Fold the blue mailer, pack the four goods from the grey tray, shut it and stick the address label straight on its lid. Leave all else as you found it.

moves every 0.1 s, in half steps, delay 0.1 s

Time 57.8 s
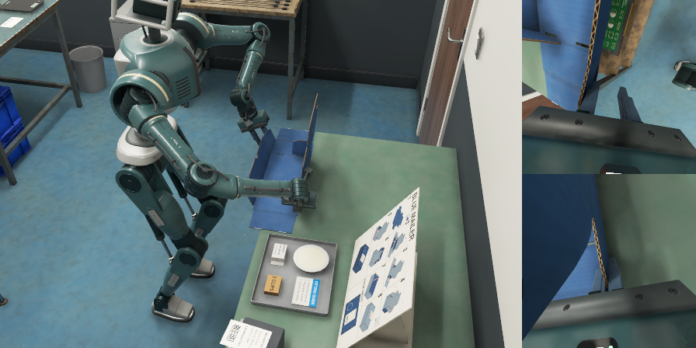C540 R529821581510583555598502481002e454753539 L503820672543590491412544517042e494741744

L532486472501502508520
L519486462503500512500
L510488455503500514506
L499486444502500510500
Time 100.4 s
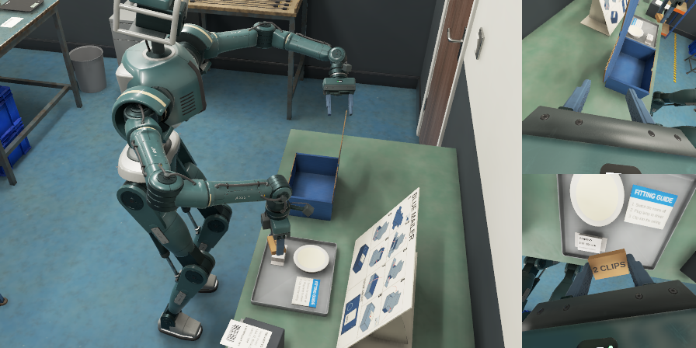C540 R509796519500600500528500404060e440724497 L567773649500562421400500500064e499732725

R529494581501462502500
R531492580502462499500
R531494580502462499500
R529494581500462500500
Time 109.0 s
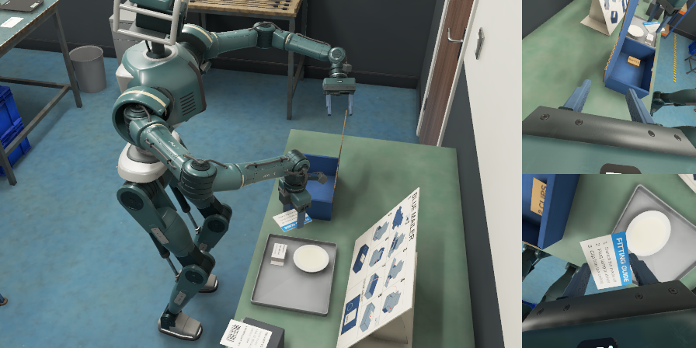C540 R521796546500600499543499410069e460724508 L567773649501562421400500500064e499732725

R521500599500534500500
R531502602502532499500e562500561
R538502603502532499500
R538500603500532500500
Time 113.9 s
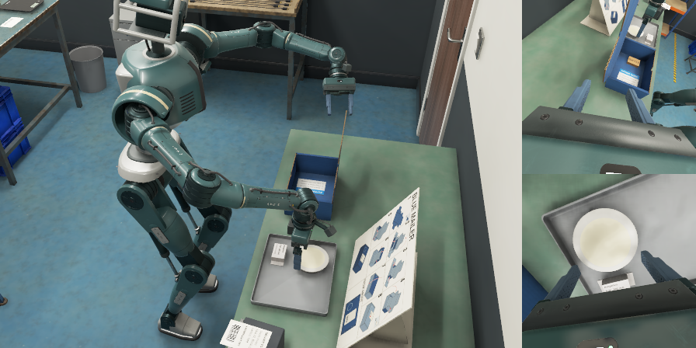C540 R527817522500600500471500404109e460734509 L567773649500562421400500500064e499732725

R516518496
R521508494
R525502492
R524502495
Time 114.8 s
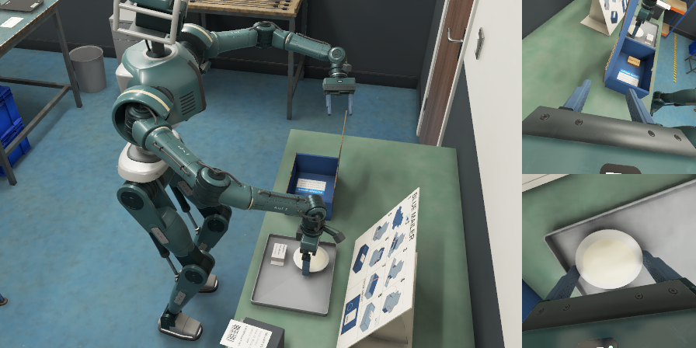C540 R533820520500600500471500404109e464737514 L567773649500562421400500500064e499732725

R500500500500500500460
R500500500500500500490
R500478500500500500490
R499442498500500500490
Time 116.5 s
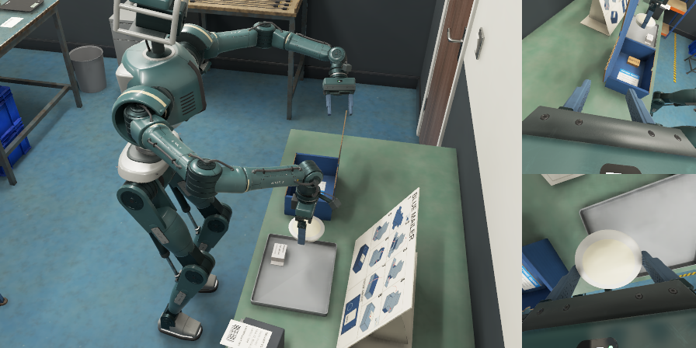C540 R527796535501600499474499404106e459724508 L567773649500562421400500500064e499732725

R471488592
R492492596500496500500e535490529
R512498599
R526500602
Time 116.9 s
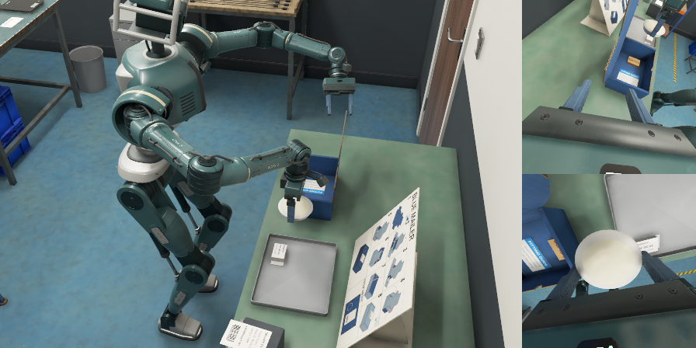C540 R523793555500600500477500403106e466723514 L567773649500562421400500500064e499732725

R533502601501498502500
R535500602
R535500600e551502578
R535500600501498497500e547500582
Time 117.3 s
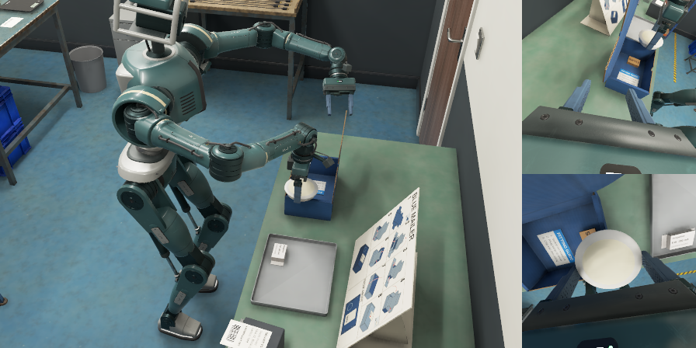C540 R530794577499600500478500403106e478724530 L567773649500562421400500500064e499732725

R535500600e543504588
R535504600
R530514589500498500500
R526526574
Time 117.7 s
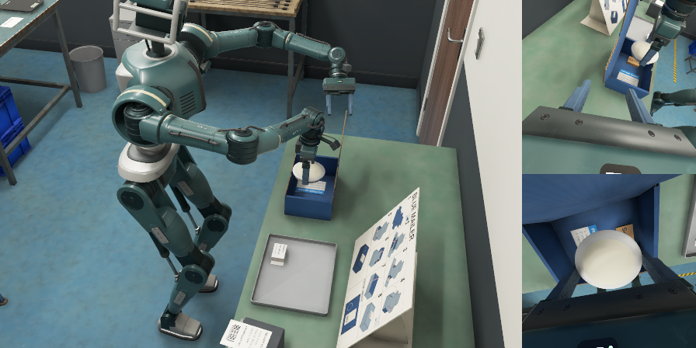C540 R538795599499600500478500402106e486727550 L567773649500562421400500500064e499732725

R516550543
R506574515
R502582499
R499574498e494536511
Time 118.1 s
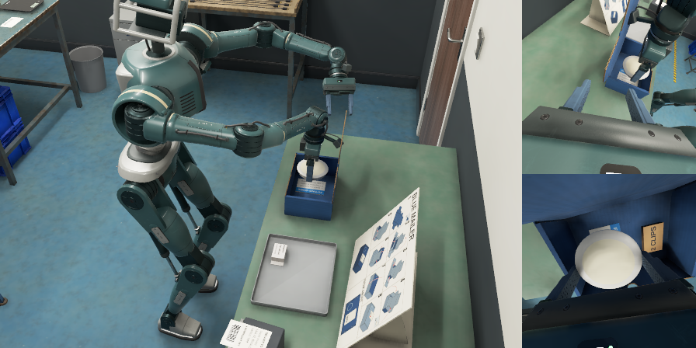C540 R541807607499600500479500402106e487736559 L567773649500562421400500500064e499732725

R499558498e496526512
R500540500500500500510e495520509
R500520500e498510505
hold
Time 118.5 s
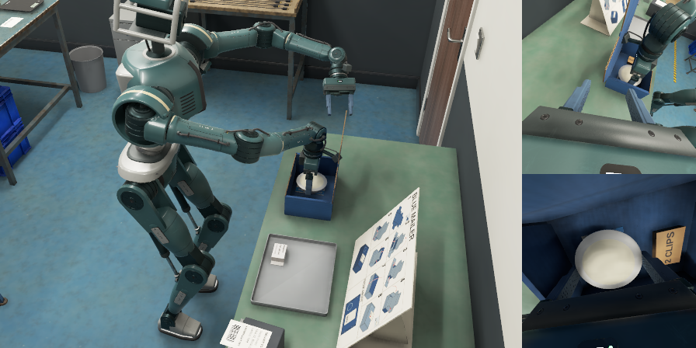C540 R541819607499600500479500402110e486740561 L567773649501562421400500500064e499732725

hold
hold
hold
R500454500
R499410498
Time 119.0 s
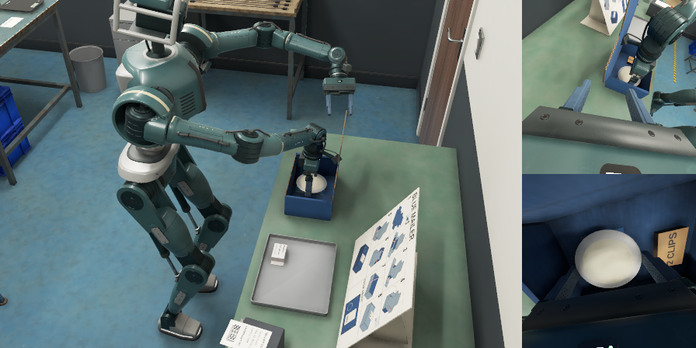C540 R540818606499600500479500402110e487738560 L567773649500562421400500500064e499732725

R498398490
R490412476500500500500e500446459 L500500500
R478446440e488456427
R463480405
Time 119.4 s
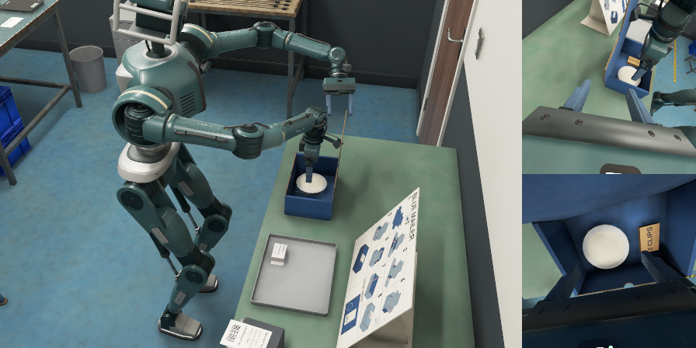C540 R539798603500600500479500402110e486727549 L567773649500562421400500500064e499732725

R456500386
R454504383
R453506381
R453506379500500500497e435492405
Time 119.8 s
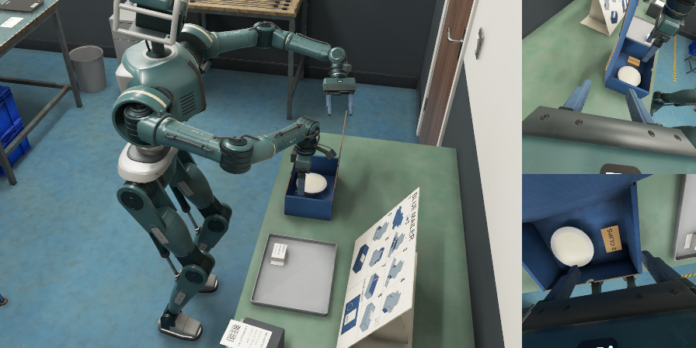C540 R530797579500600500479500402110e475726525 L567773649500562421400500500064e499732725

R453506379e430490414
R453504379e424492421
R452506381e424496431
R455508384e421496439
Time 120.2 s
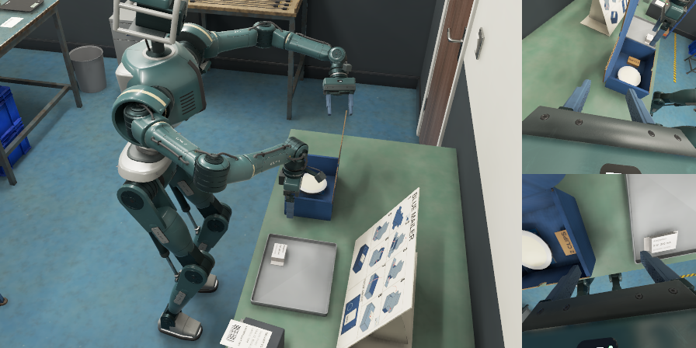C540 R519798553501600500479501402107e459724508 L567773649500562421400500500064e499732725

R461516395
R467532410
R477556434
R488566455
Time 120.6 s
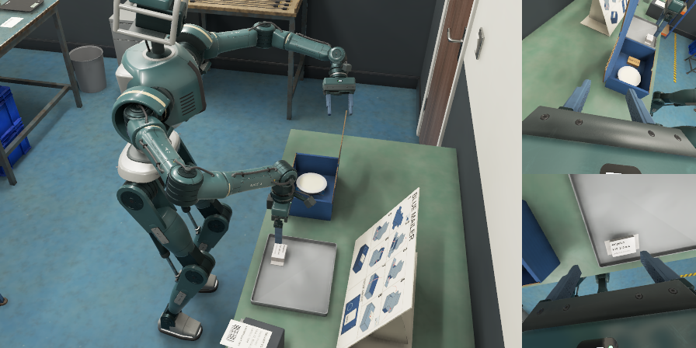C540 R511803532500600500479501402107e446727500 L567773649501562421400500500064e499732725

R495546478
hold
hold
hold
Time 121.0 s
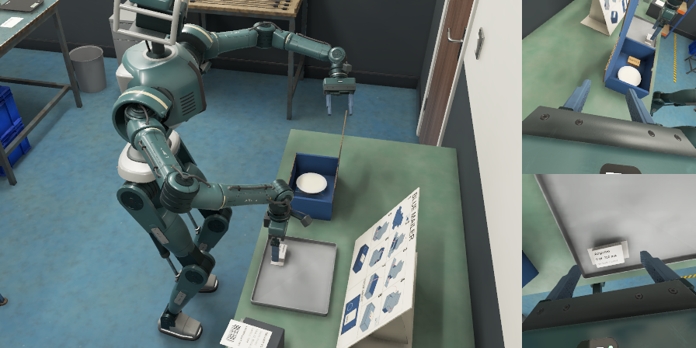C540 R510811527500600500479500402107e446729500 L567773649501562421400500500064e499732725

hold
R504518498
R506534498
R504542498
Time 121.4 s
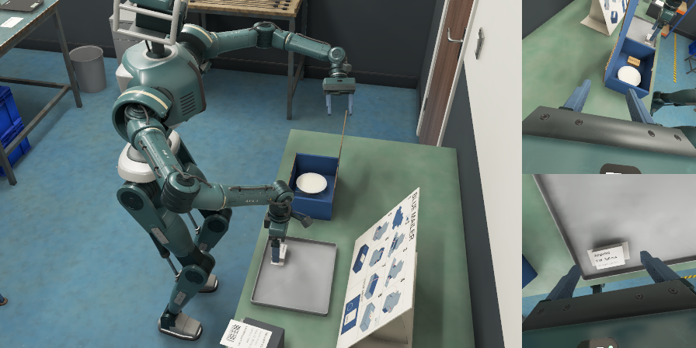C540 R510814527500600500479500402107e447731500 L567773649501562421400500500064e499732725

R502538499
R500522500
R500508500
hold
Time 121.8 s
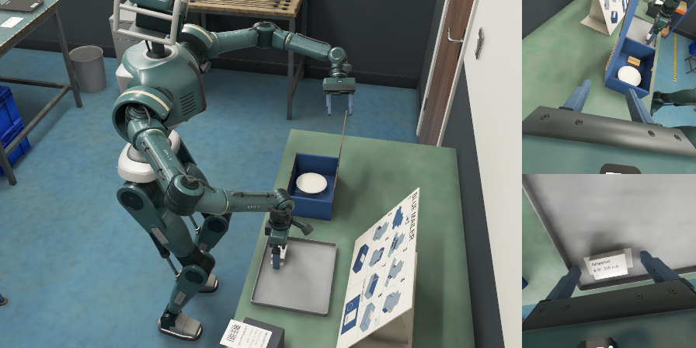C540 R511820527500600500479500402107e448733501 L567773649500562421400500500064e499732725

R500500500500500500460
R500500500500500500460
R500500500500500500460
R500500500500500500460
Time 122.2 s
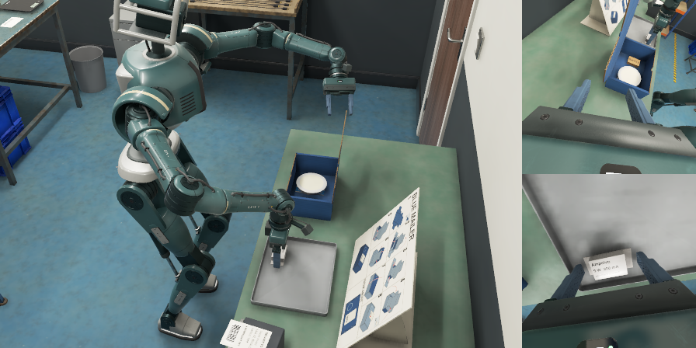C540 R511820527500600500479500402086e448733501 L567773649500562421400500500064e499732725

R500500500500500500460
R500500500500500500460
R500500500500500500460
R500500500500500500460
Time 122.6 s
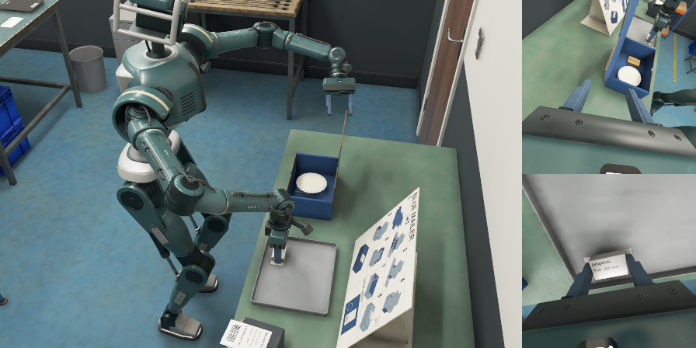C540 R511820527500600500479500402057e448733501 L567773649500562421400500500064e499732725

R500492500500500500490
R500460500500500500490e496478495
R500432500500500500490e490466491
R500446500
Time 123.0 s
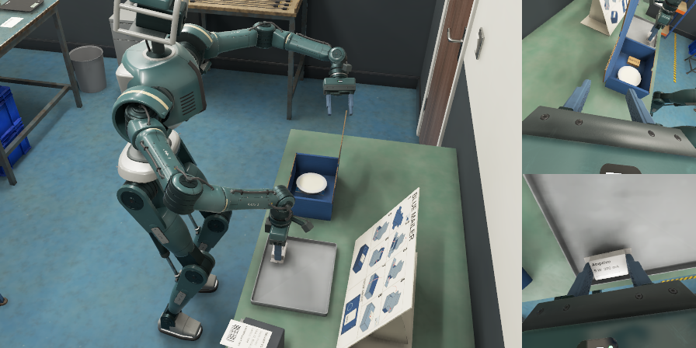C540 R511812527500600500480500402057e447729500 L567773649500562421400500500064e499732725

hold
hold
hold
hold
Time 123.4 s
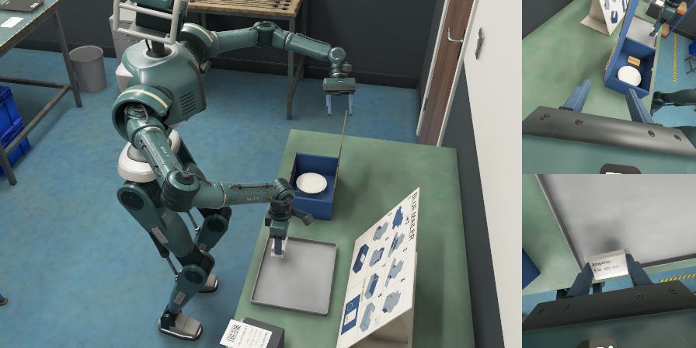C540 R511810527500600500479500402057e446728500 L567773649500562421400500500064e499732725

hold
R497464525
R496432549
R508432566
R519458579e547484526
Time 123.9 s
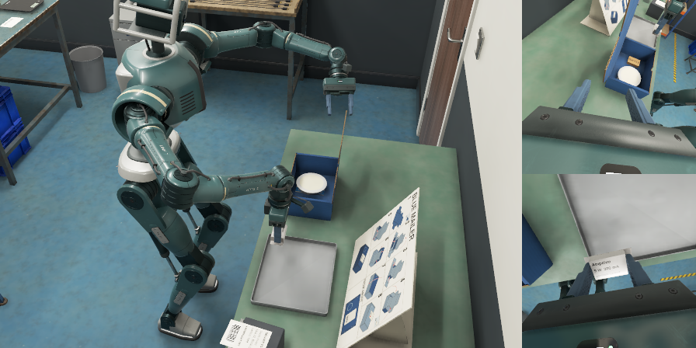C540 R511799536500600500479500402057e448725501 L567773649501562421400500500064e499732725

R532478589e563490539
R538492593e569496547
R541494596
R542496597
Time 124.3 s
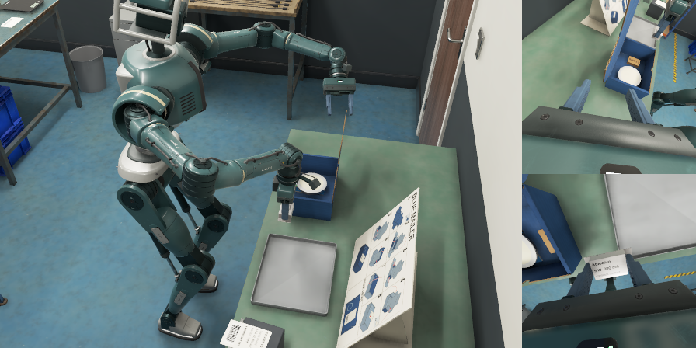C540 R519796556500600500479500402057e462724510 L567773649501562421400500500064e499732725

R544496597
R541498596
R541496596e557500576
R542496597e553500582
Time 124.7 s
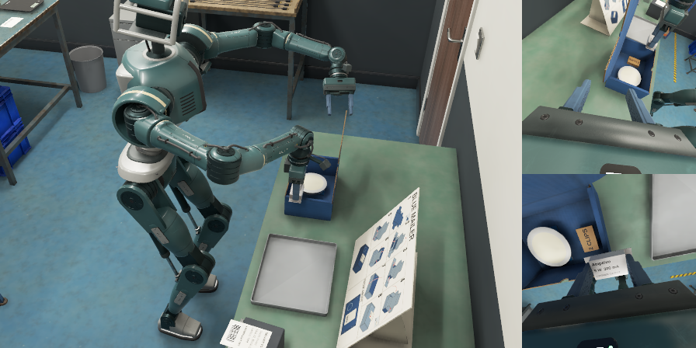C540 R528795576500600500479500402057e476725526 L567773649500562421400500500064e499732725

R542496597e548504586
R541498596e545508594
R543498595e538504599
R538504588e531510597
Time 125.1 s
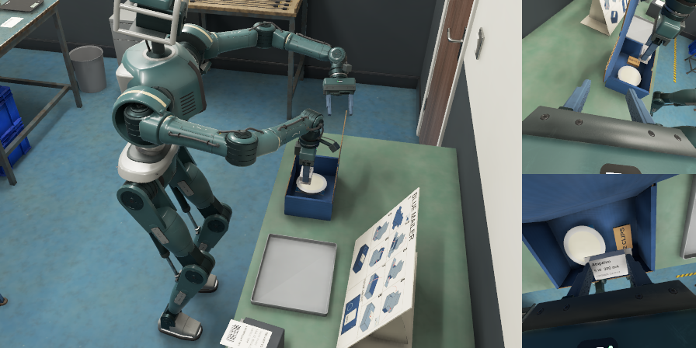C540 R538795597499600500479500402057e485726546 L567773649501562421400500500064e499732725

R526530563
R516554534
R508568510
R503568501
